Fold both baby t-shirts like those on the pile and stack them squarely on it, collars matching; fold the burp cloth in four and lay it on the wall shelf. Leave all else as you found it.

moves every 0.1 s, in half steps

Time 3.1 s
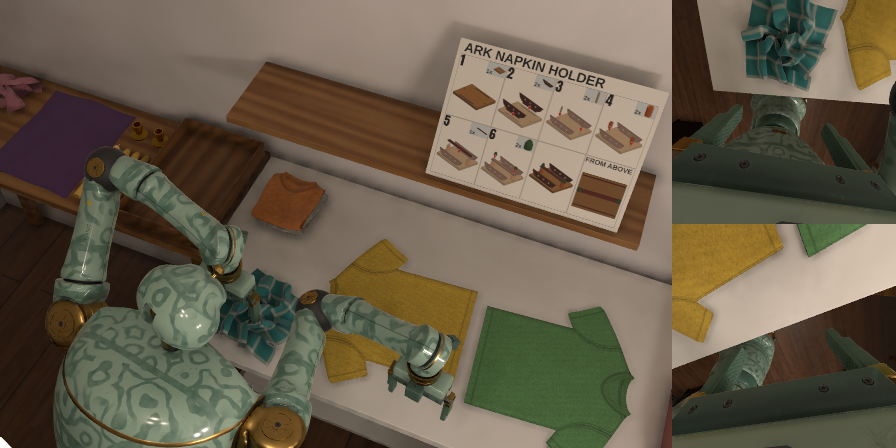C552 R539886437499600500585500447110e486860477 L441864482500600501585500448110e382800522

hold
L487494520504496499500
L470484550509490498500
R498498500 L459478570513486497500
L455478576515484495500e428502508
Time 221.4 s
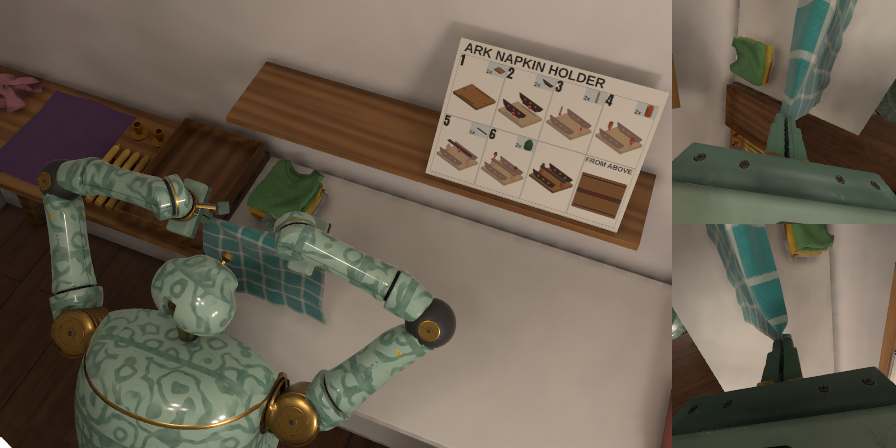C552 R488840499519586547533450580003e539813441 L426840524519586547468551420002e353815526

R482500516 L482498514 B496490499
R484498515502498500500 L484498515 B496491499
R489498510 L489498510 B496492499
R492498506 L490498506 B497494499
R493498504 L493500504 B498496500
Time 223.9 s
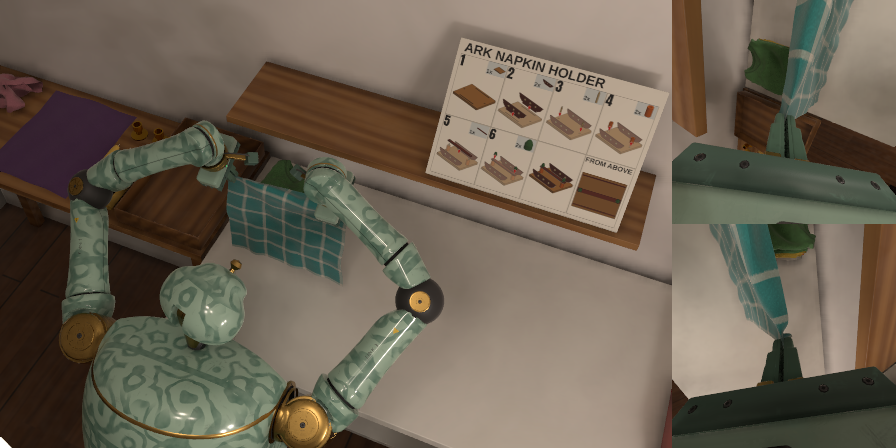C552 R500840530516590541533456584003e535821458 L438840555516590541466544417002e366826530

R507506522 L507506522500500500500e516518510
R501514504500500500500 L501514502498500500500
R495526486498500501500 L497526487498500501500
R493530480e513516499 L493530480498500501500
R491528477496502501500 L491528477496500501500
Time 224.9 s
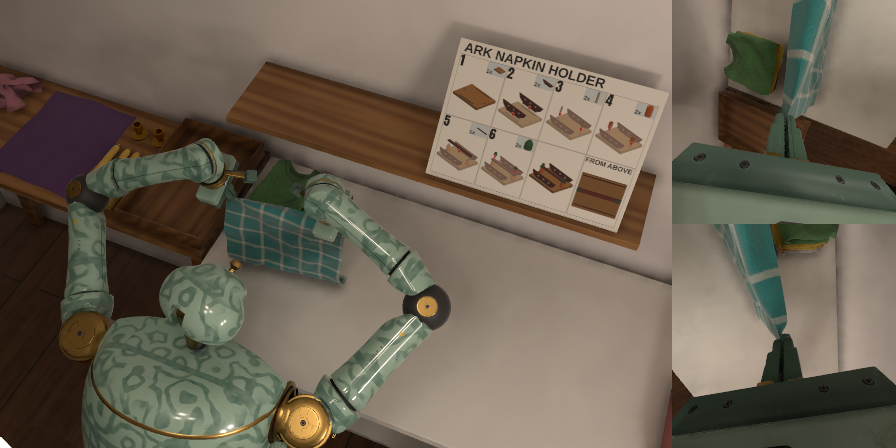C552 R498852525514592536535461585002e540826457 L435852550515592536466539414002e362832532

R487520470493500502500 L489520469495500503500
R487518468493500502500 L487518468495500503500
R488518466 L485518468493500502500
R487520468495500503500 L485518468493498502500
R487520468493500502500 L487518468495500503500
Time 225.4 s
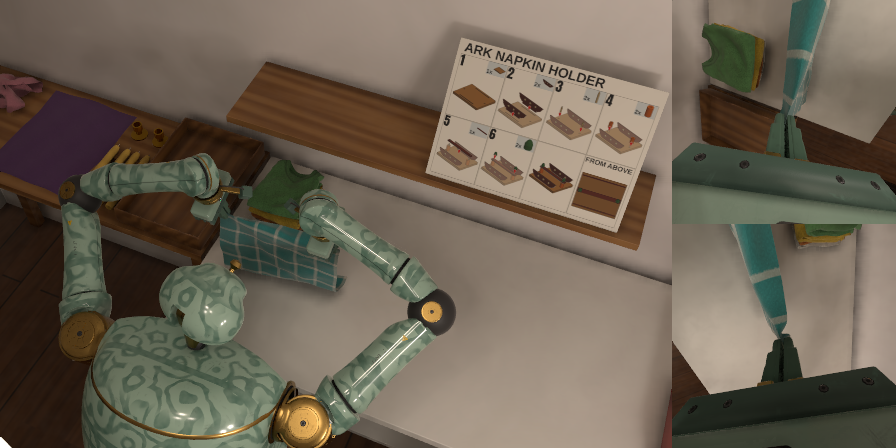C552 R495858516513594532535466587002e542826455 L432858541513594531465533413002e358831531

R487520468493500502500 L487518468495500503500
R487518468493500502500 L487520468493500502500
R487520470493500502500 L487520470493500502500e491510502
R489522471 L489522471493500502500
R489522471496500501500 L489522471
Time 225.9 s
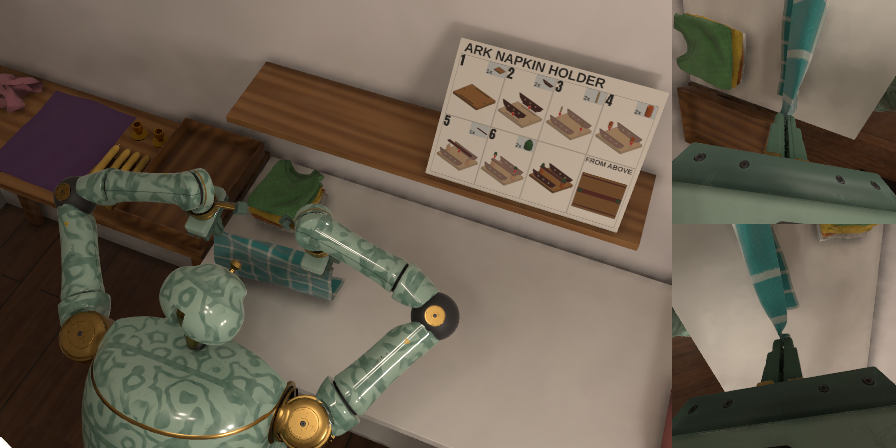C552 R491864507511596526536472589002e543827453 L429864532510596526464528411002e355833531

R489520471493500502500 L489520471495500503500
R487520470493500502500 L487520470493500502500
R489522471495500503500 L489522471493500502500
R489522471495500503500 L489522471495500503500
R489520471493500502500 L487522470495500503500
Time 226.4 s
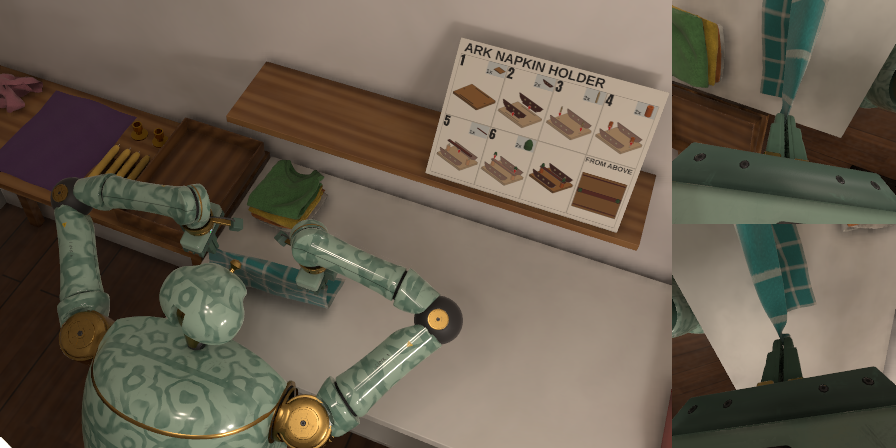C552 R488870500508597522537477590002e545828451 L426870525508597522464523410002e353834531

R489520471 L486522472493500502500
R489522471495500503500 L489522471
R489522471493500502500 L489522471496500501500
R490520473 L490520473495500503500
R492512484498500501500 L492512484
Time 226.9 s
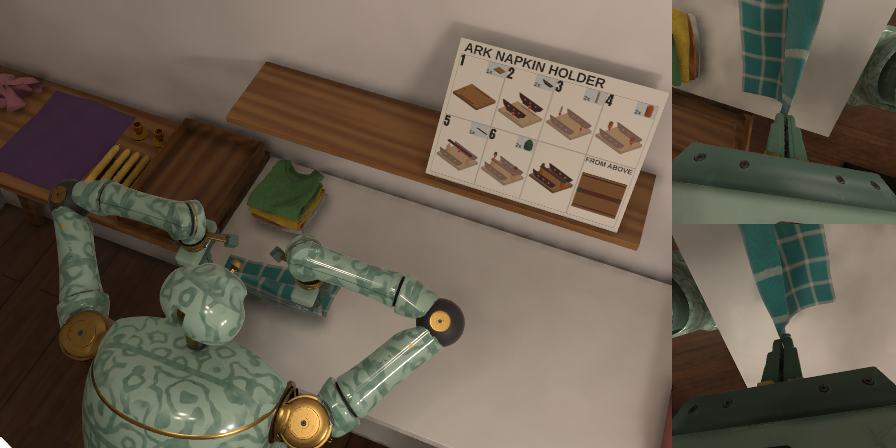C552 R485876492507598517537482591002e546829451 L423877517507598517464518409002e352836531

L498502493
L500498498498500500500
hold
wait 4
L500500498
hold
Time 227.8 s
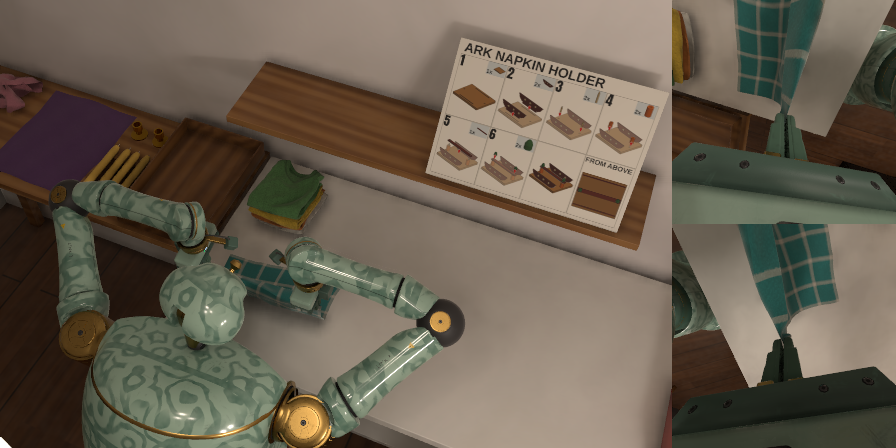C552 R484877491506598516537482591002e546829451 L422877516507598516463517409002e352836531

hold
hold
R498502500498500500500 L497504497
R498506500496500501500 L496510493498500501500
R500506500 L494512492495500503500
R500506502496500501500 L496512493
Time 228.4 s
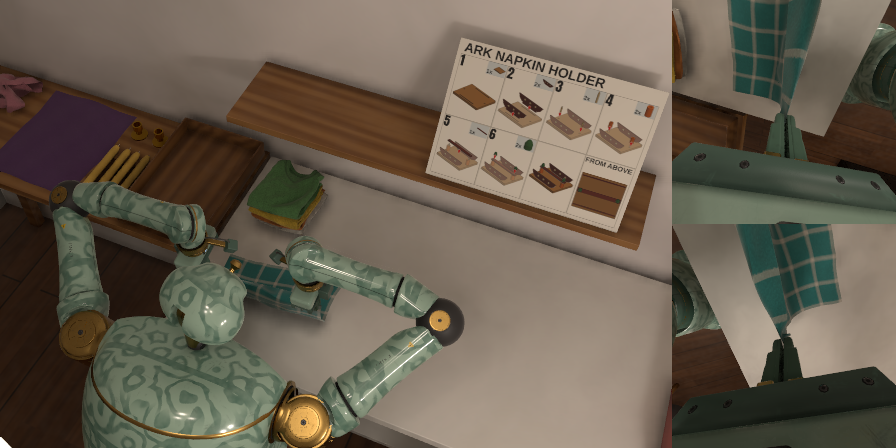C552 R484878492506599514537485592002e546830451 L422879515505599514463515408002e352837532

R500508502496500501500e502514511 L495514495496500501500
R499510504495500503500 L495516495494500501500
R501510506495500503500 L497518497493500502500e499520506
R502512509495498503500 L497518497495500503500e501520506
R502514511493498502500 L498518500493500502500
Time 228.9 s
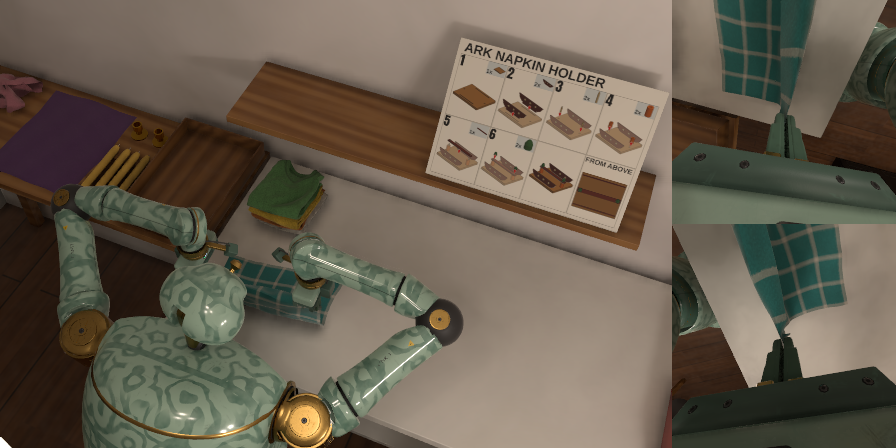C552 R485882494503600509536491593002e546834454 L421884514504600509463510408002e351841533

R503516513491498502500 L499518504491498504500
R506518520489498504500 L501518513489498504500
R508522527489498504500 L506518520489498504500
R511524533489496504500 L508520527488496505500
R514526538486496505500 L510520529486496505500
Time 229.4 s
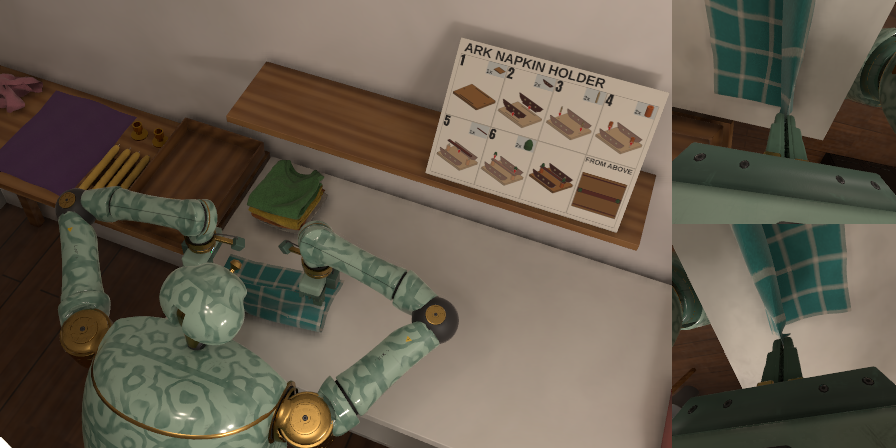C552 R487887501500600498534502594002e545839458 L422890520499600498465498406002e352846534

R513526540486498505500 L511522533486498505500
R513528540486498505500 L512524536486498505500
R513528540486498505500 L512522536486498505500
R515528541486500505500 L512522536486498505500
R515528541486500505500 L512524534486498505500
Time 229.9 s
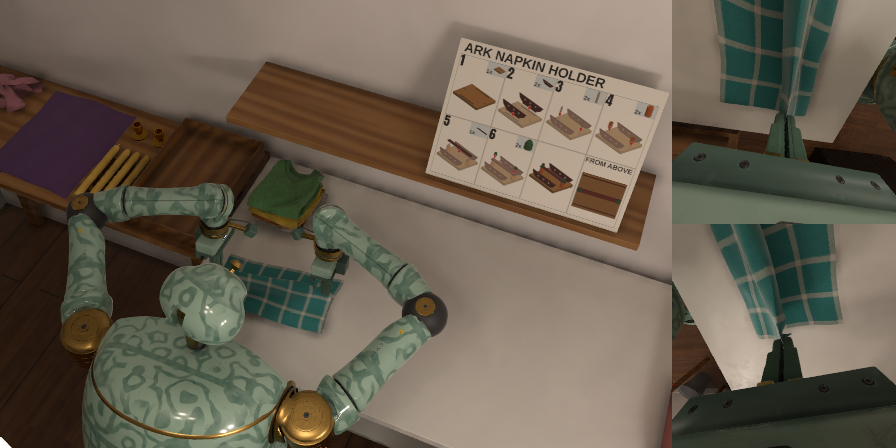C552 R490895511495599485533516593002e541846466 L425896529494599485467484407002e356852536

R514528538486498505500 L512524534487498503500
R511526531486498505500 L511522529487498503500
R508524527489500504500 L509522525486500505500
R509524523489500504500 L507522520489500504500
R507522520489498504500 L506520518491498504500
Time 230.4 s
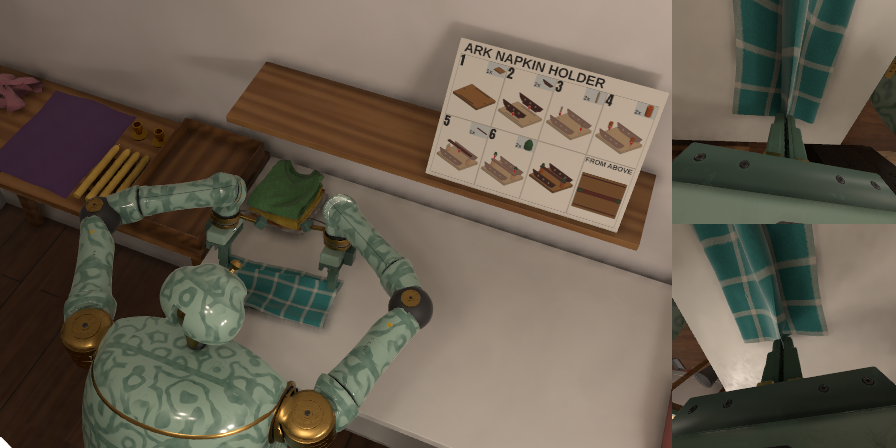C552 R493902520491595471530530590002e534851473 L428903536490596472469470410002e362856537

R506520518491498502500 L505518515491498504500
R505518514493500502500 L505516514491498502500
R504516511493500502500 L504514511493500502500
R504516509493500502500 L504514509493500502500
R502514507494498501500 L502512507493498502500
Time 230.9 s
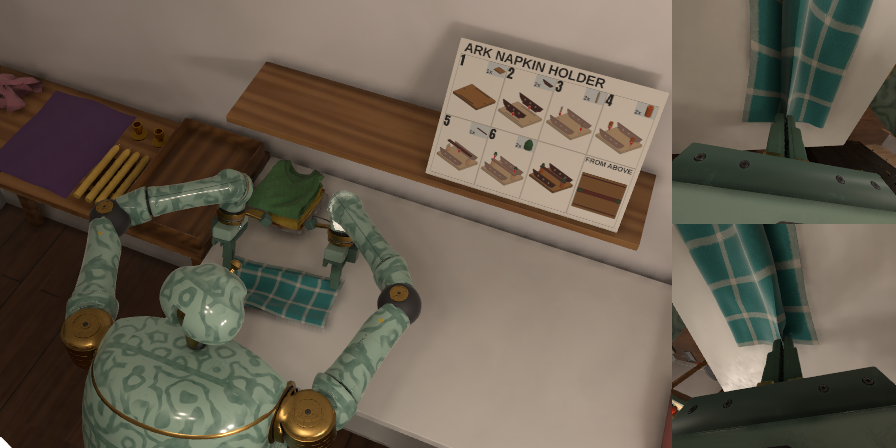C552 R495908524488592463529538588002e529855477 L429908540488593464471462412002e367859537

R502512507496498501500 L502510507494498501500
R502510507496500501500 L501510504496500501500
R503508505496500501500 L501510504496500501500
R501504502
L500500500
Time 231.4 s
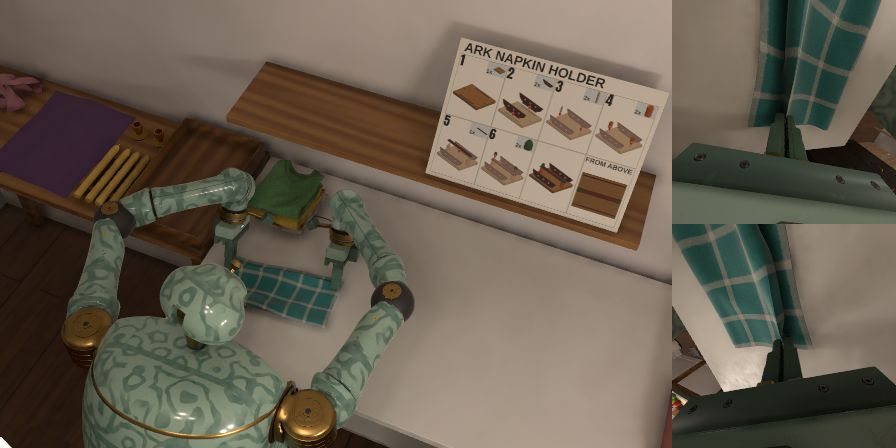C552 R495910526488591460527542586002e526857480 L429910542487591460472458414002e369861537

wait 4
R500498498
hold
hold
hold
R501500502502500500500 L500502500502500500500
R504502507504500499508 L500504502504500501514
R504502509509500498500 L501504504511500498508
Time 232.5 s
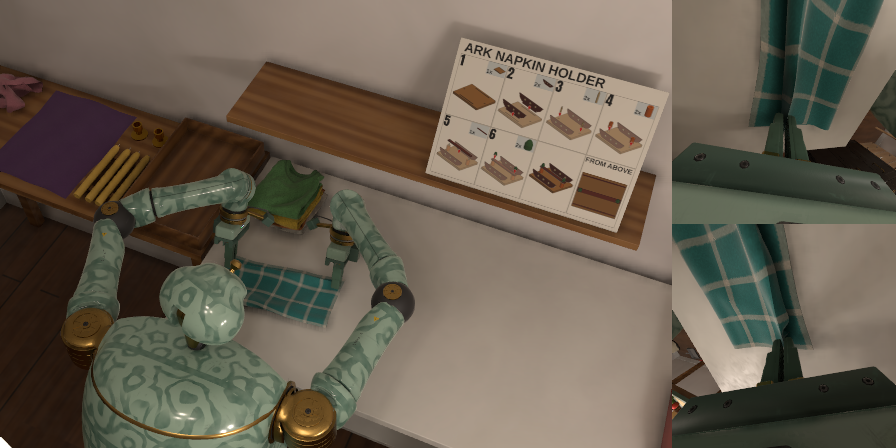C552 R496911527488591461528541587011e526857479 L429911542487591461472459413016e369861537

R502498509515500495507 L502500507515500495500
R504496509522500493500 L504496509520500493500e484512498
R505496512527500492500 L505498512525500491508
R506500518527500492500 L508500516527500492500
R507502520525500491500 L509502521527500492500
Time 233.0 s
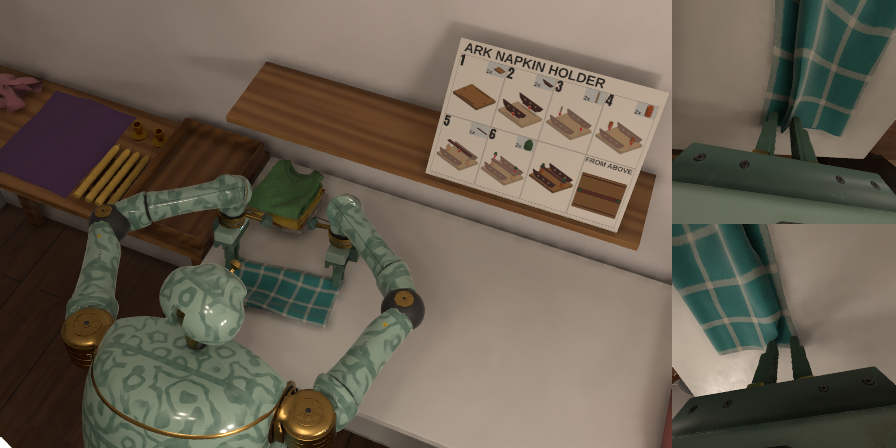C552 R497910530493597478529523593018e531858476 L431911545492597478470476407018e366863537

R509502523524500493500 L509502523525500491500
R509498525522500493500 L509498523523500491500
R509492523518500494500 L509492523518500492500
R508486518515500495500 L507486520514500495500
R507474514511500496500 L507472514509500498500
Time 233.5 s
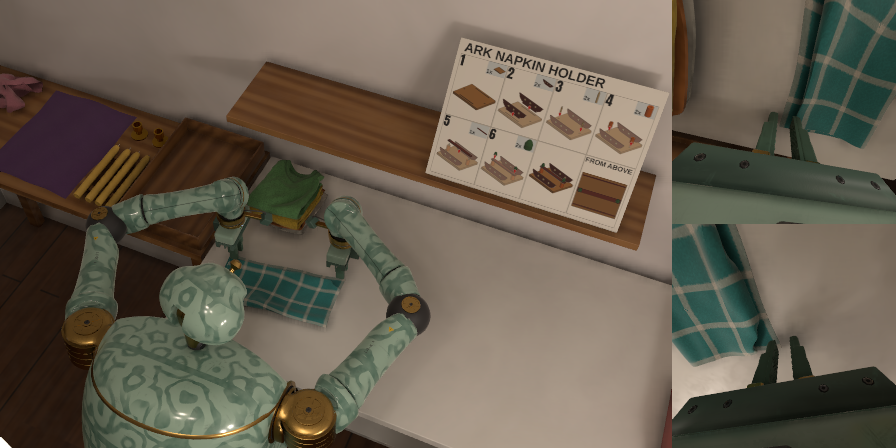C552 R499910536499600497530503595018e534859473 L433910552499600498469498405018e364865537

R504458507507500498505 L504458507506500499505
R497448495 L497448495
R492444482 L490446481
R487446468498500501500 L487448468498500500500
R486454464496500501500 L485456461498500501500
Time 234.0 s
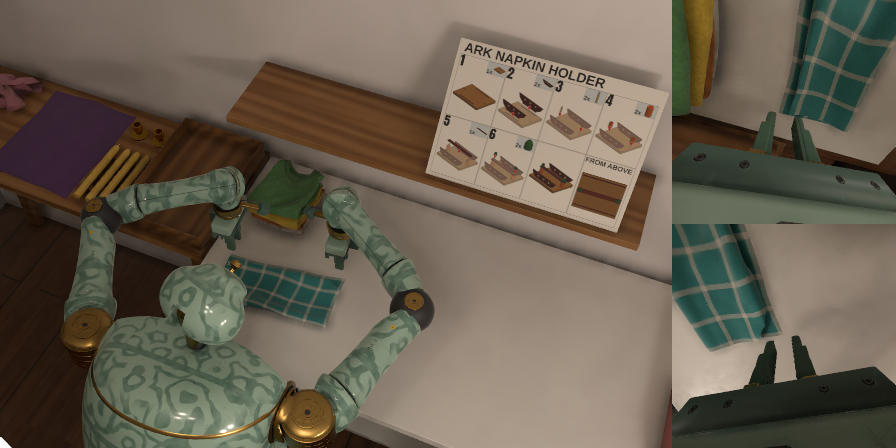C552 R499897534500600501530499595023e536851472 L432897550500600501470501405023e362855537

R490472475 L490472475498500501500
R496490489498500501504 L496490491
hold
R500500500500500500497
hold
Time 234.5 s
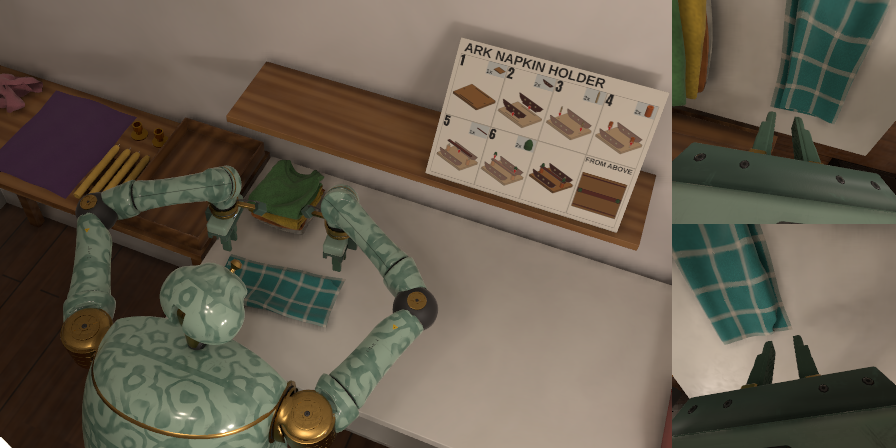C552 R498893531500600500530500595024e536848471 L431894547500600500470500405023e361853536

hold
hold
R494500482 L495500486500500500505
R486502464502500500504 L490500471
R480506446502500499500 L484504455504500499500
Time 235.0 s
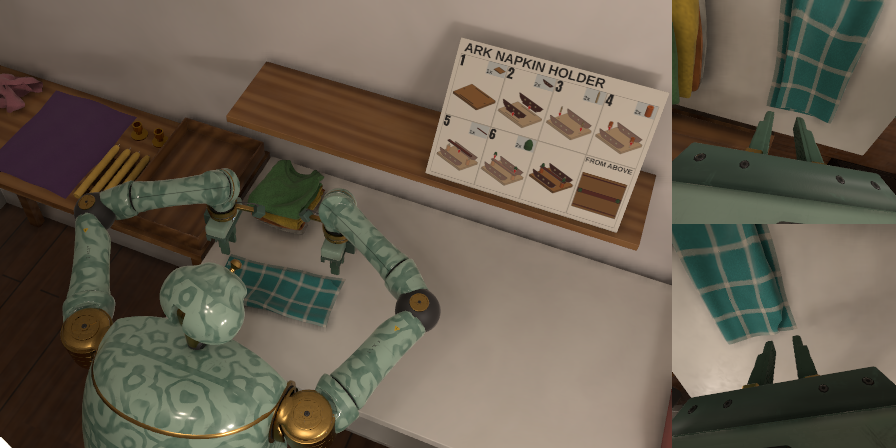C552 R496894528500600501530499595028e538848469 L430894544500600500470500405028e360852536

R475512432502502499503 L480512444504498499503
R472520428504500499500 L478520439504498499500e474514496
R472528429504500499500 L479528440504498499500
R475540434504500499500 L480540444502500499500
R479548443 L481546450502500499500
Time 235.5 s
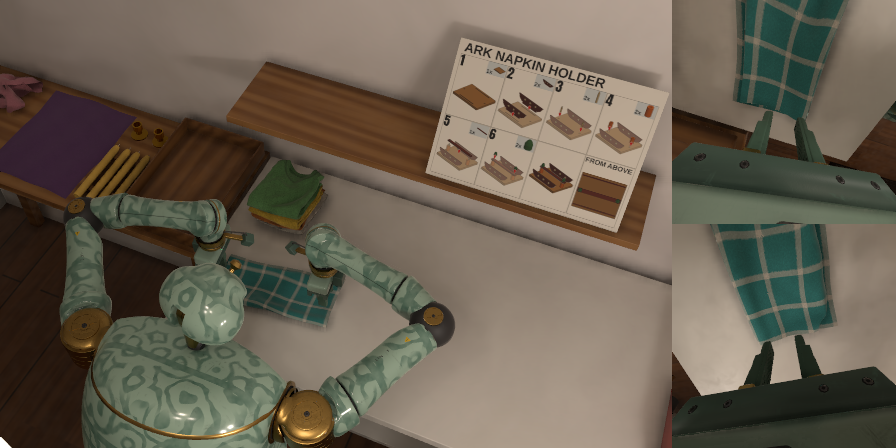C552 R489901509502600506531494595031e545850461 L425901528501600505471505405031e354856535

R485544459500500500500e510532492 L486544464
R490536475500500500504 L491536475
R495530486 L497532487500500500500
R499526494500500500497 L499528496
R499522498 L499522498
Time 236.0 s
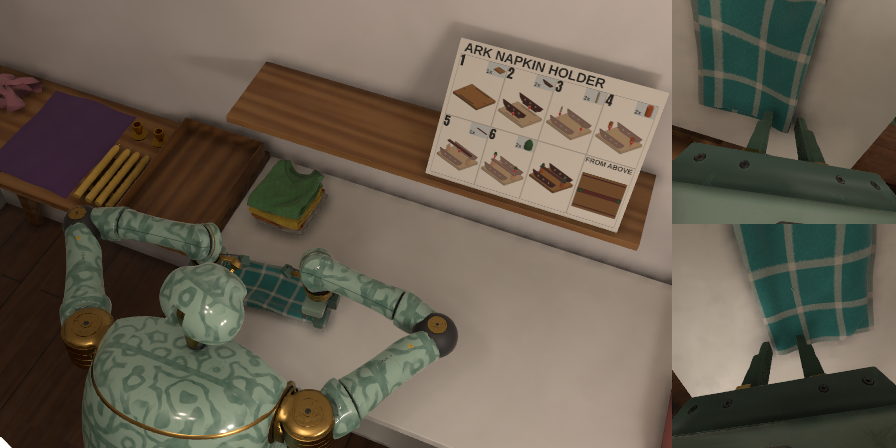C552 R487910503502600506531494595035e547857460 L423910523502600506471507405031e352862535

R500516500 L498516500
R500510500 L500510500
R500506498 L500506500
R500506500 L500504502
R501506502500500500494 L501504502500500500495
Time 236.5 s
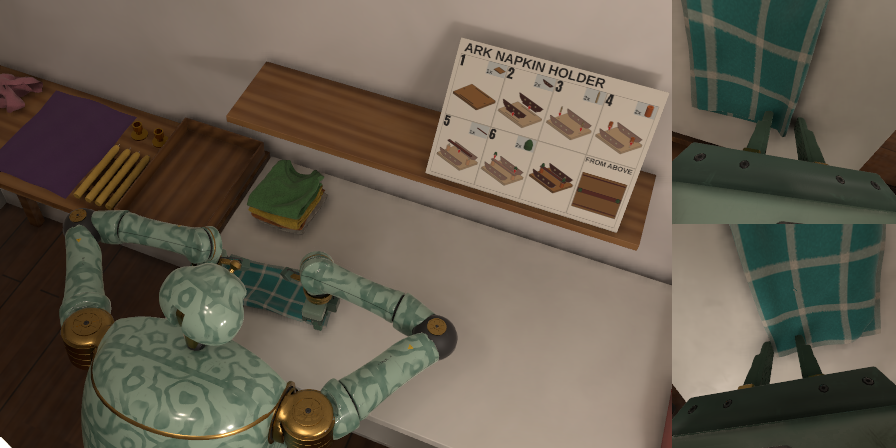C552 R487913503502600506531494595032e547858460 L423913523502600506471507405031e352864535

L501504504
R503504505500500498495 L501504504500500500495
L501504504
R503504505500500500493 L501504504500500500493
R503504505 L503504505
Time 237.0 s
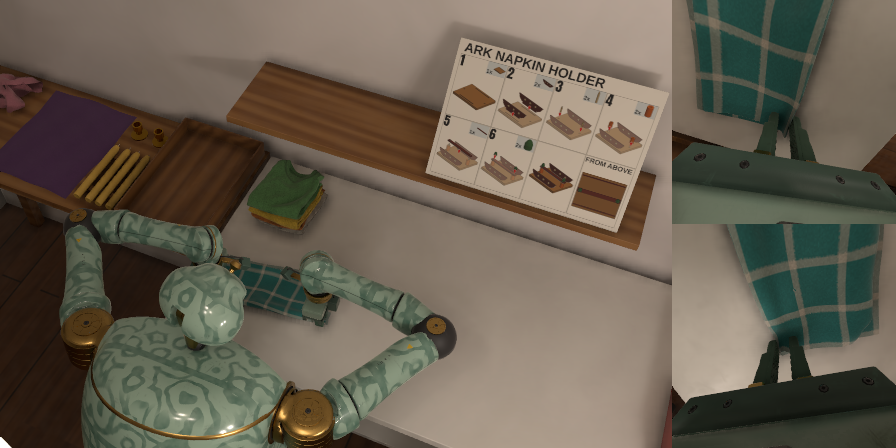C552 R487913504502600506531494595016e546858460 L423913524502600507471507404017e352864535

R503504505502500500494 L501504504500500500493
R503504505 L501504504
R503504505500500500496 L501504504500500500495
L501504504
R501506504 L501506504
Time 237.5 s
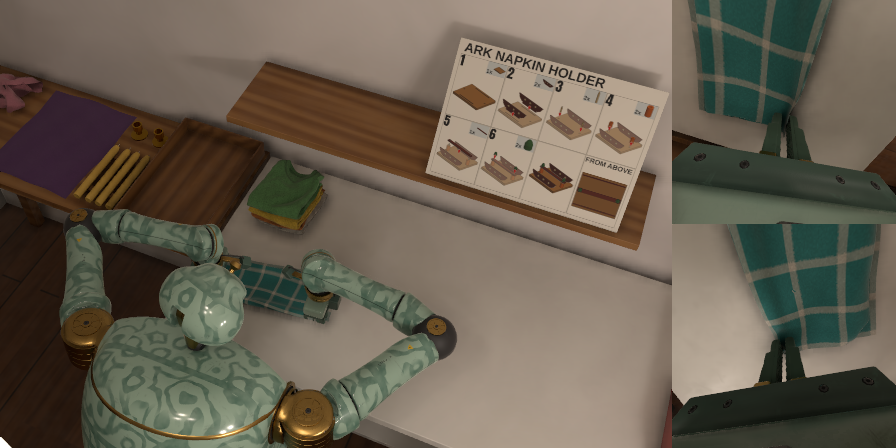C552 R488913505502600506531494595007e546858460 L424913524502600507471507405009e352864535

L501506504
hold
hold
R501504502 L500506502498500500495
L500506502498500500495
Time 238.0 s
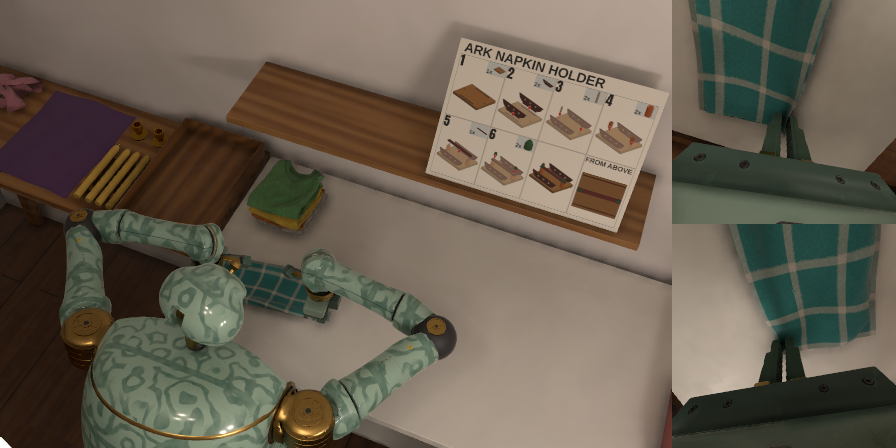C552 R488913505502600506531493595007e546858460 L424913525502600507471507405009e352864535

hold
L500506502
hold
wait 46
R503492505 L501492504
R504476507 L502476507
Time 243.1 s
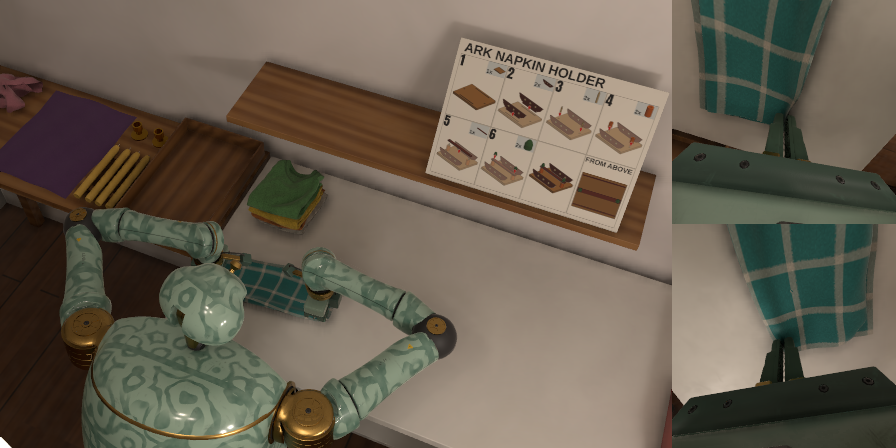C552 R488912506502600506531494595005e546858460 L424912525502600506471507404004e352863535

R505456512500500500495 L504458511
R505442515 L506442516502502500500
R506436520502502499500 L509434521
R509438523 L510436525504500499500
R510442527505500497500 L511440529505500497500
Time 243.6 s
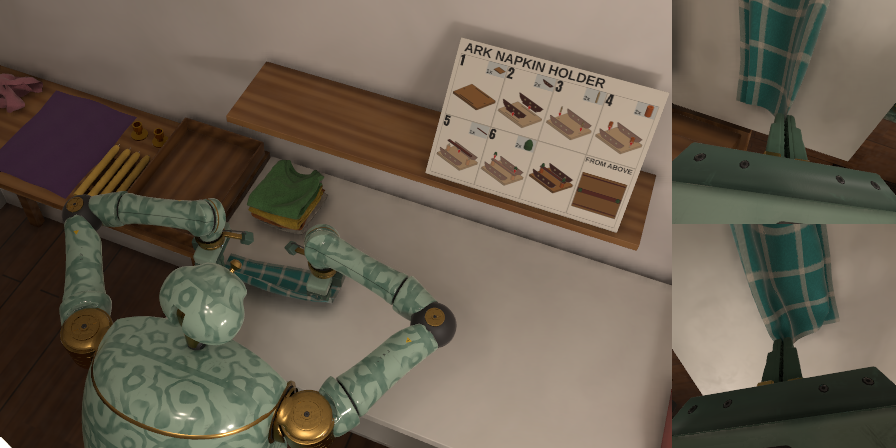C552 R490897511502600507531492595002e545848461 L426897530503600508471508405003e354853535

R511442529507500498500 L512442534507502498500e508474500
R511442531507502498500 L514442536506502499500e516472500
R513444532507502498500 L514444536506502499500e515472499
R513442532509502496500 L514444536509502496500
R513442532511502496500 L514444536511502496500
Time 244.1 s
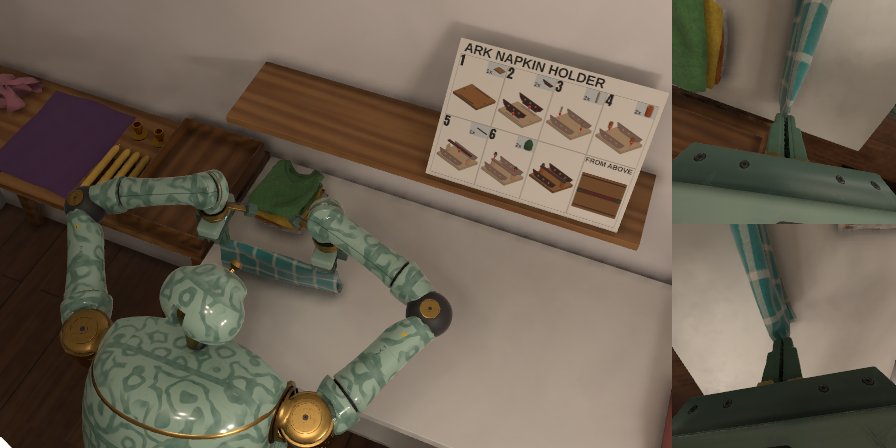C552 R494880520505599514532485593002e542839462 L430880541505599514469515406003e357845535

R511442531511500496500 L514442538511502496500
R511444529511500496500 L514446538511502496500
R510454525511500496500 L511456529511502496500
R508468518 L509468521
R504484509504500499500 L505482512504500499500
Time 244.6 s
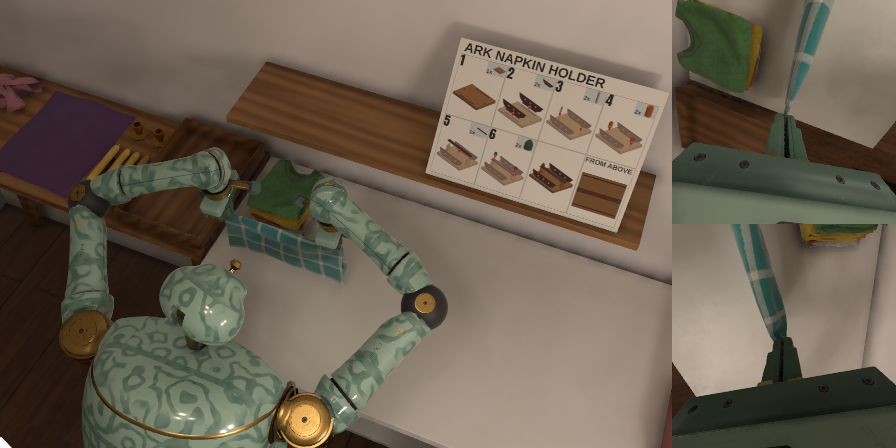C552 R496869527507597522532477592002e539834463 L433869549507597522468523408003e361839534

R500494502
hold
hold
R500500498
hold
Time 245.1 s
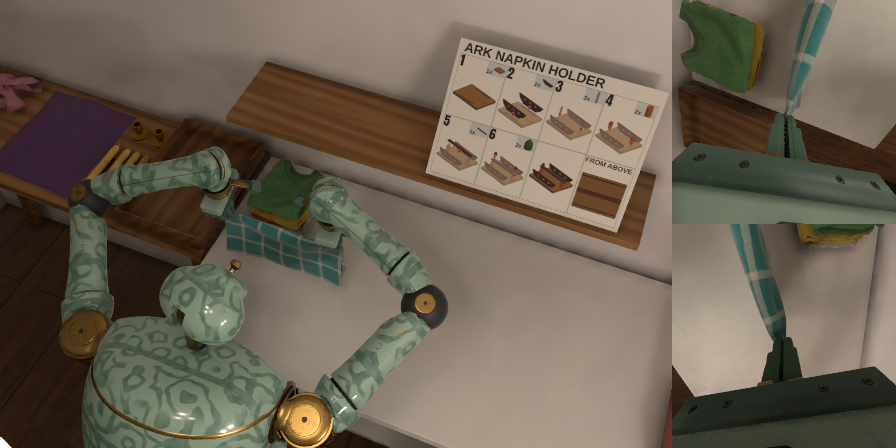C552 R496868527507597523532476592002e539834463 L433868550508597523468524408003e361838534

hold
hold
hold
hold
hold
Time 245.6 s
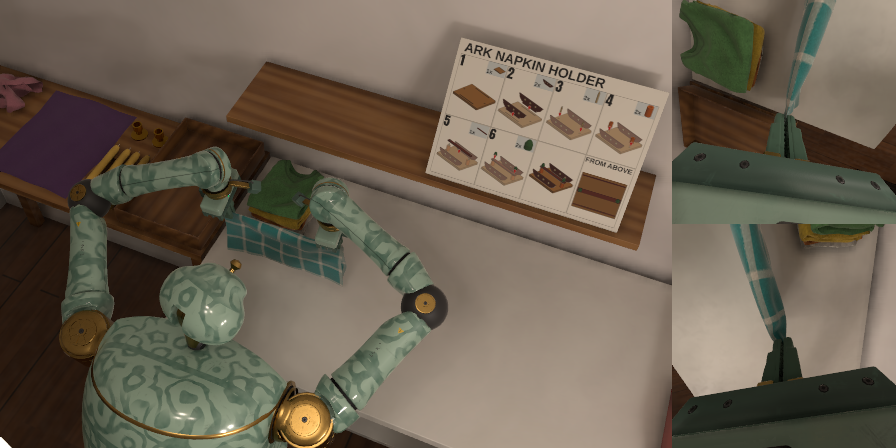C552 R497868527507597523532476592002e539834463 L433868550508597523468524408003e361838534

hold
hold
hold
hold
hold
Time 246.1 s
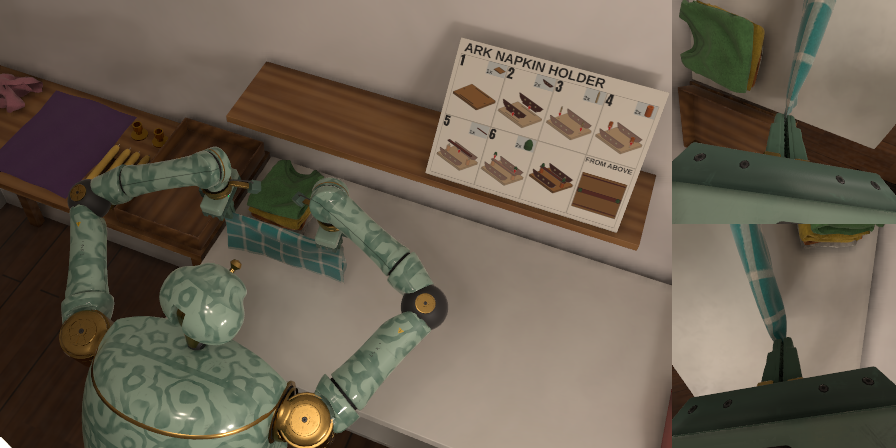C552 R496868527507597523532476592002e539834463 L433868550508597523468524408003e361838534

hold
hold
hold
hold
hold
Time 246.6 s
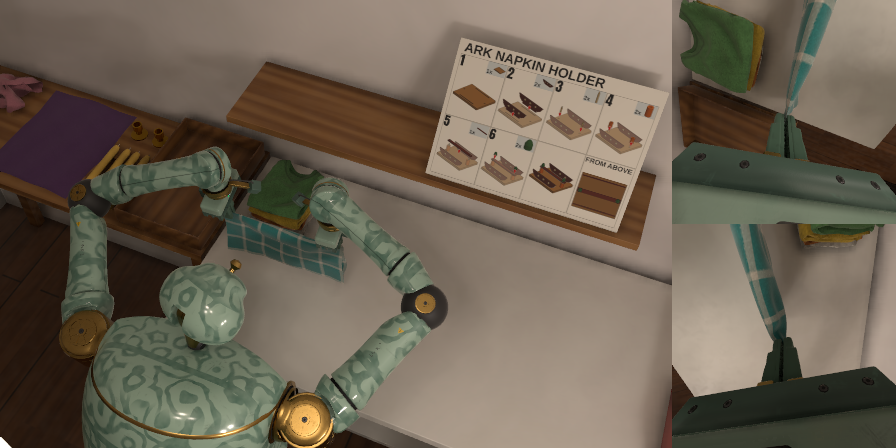C552 R496868527507597523532476592002e539834463 L433868550508597523468524408003e361838534

hold
R494484484 L494486484
R487468468500500498500 L487470468
R479454450 L479452452502498499500
R474448436 L472446436
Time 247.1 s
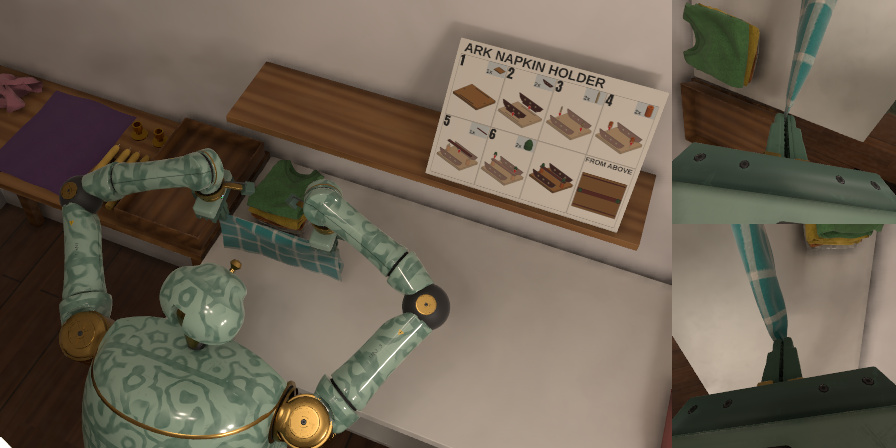C552 R493861519508597523532475592002e539828459 L430861542508597524469525408003e358833532

R465446414 L463448413
R465460415 L465462415498500501500e474456473
R507514520e500522518 L509514521e513522513
R548560618e497540536 L550558617e550574541
R516524537e503522515 L516524537
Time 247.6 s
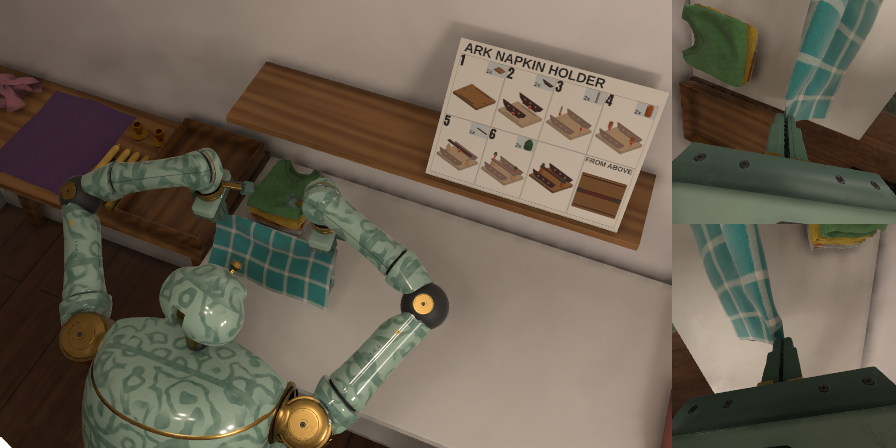C552 R493862520508597522532477592002e538825458 L431861542508597523469524408003e358832531

R463450405 L459456404
R484470453 L480470454
R525532559 L524532561
R505512515e493558556 L506512516e520534519
R472472428e506460458 L468474429e471464477
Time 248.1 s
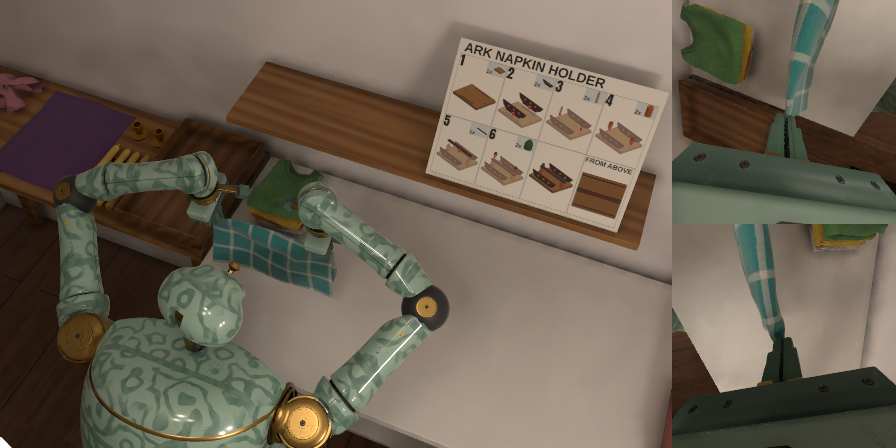C552 R491859514508597523531476592002e539828459 L428859537508597523469524408003e357830530

R486490456 L482490457e480484489
R516530537 L515530539
R527552568 L526552570
R517538541 L515540543
R500502500
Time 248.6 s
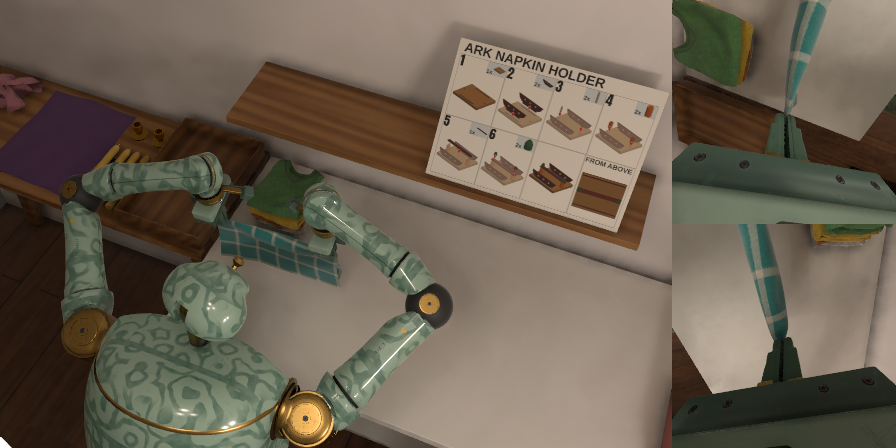C552 R493864519508597522532477592002e540829459 L430864542507597522469523408003e357833532

R495490486
L499496496
hold
hold
hold
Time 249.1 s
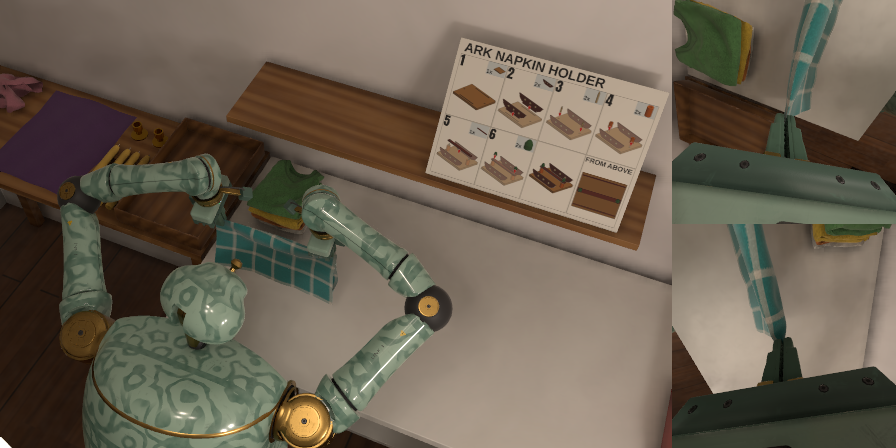C552 R493864518508597523532476592002e540829458 L429864540508597523469524408003e357833532

R497494495
R499496496 L499498496
hold
hold
R499498498
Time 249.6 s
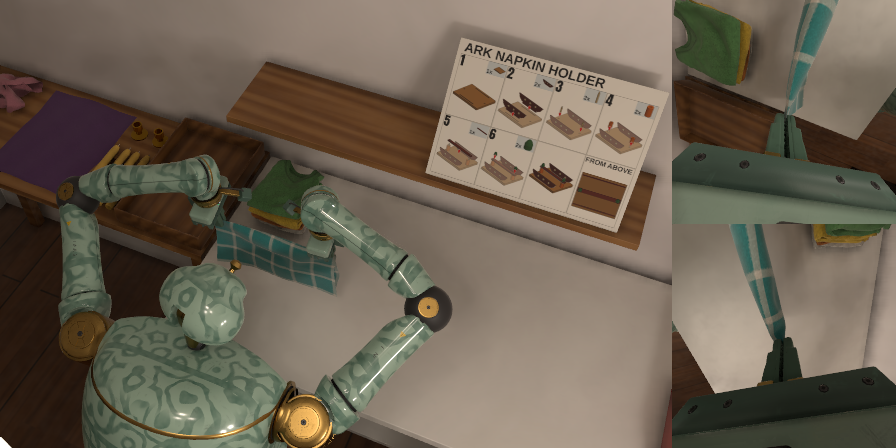C552 R492863517508597523532476592002e540828458 L429863540508597523469524408003e357833531

L498498500
hold
hold
hold
hold
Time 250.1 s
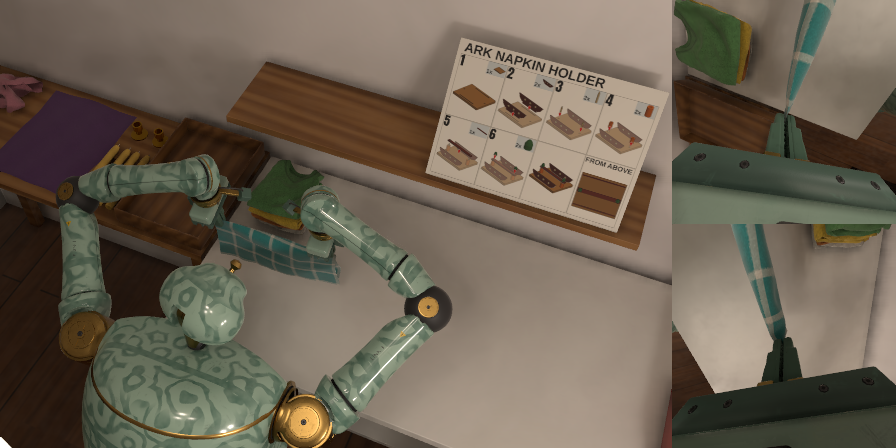C552 R492863517508597523532476592002e540828458 L429863540508597523469524408003e357833531

hold
hold
hold
hold
hold
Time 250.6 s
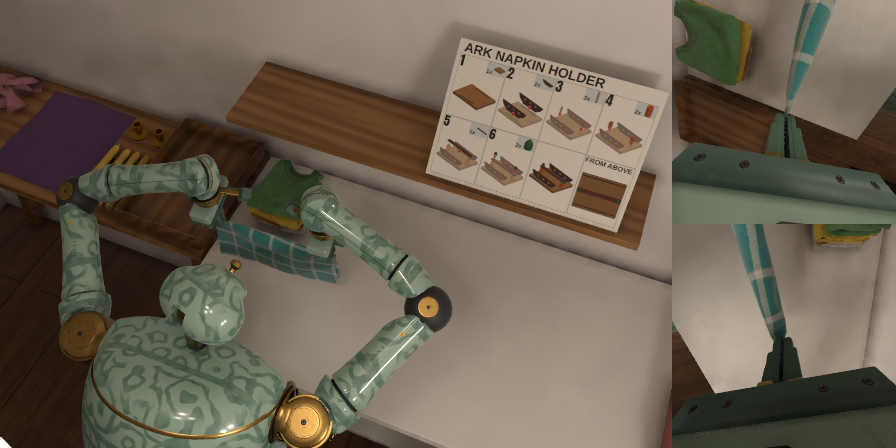C552 R492863517508597523532476592002e540828458 L429863540508597523469524408003e357833531

hold
hold
hold
hold
hold
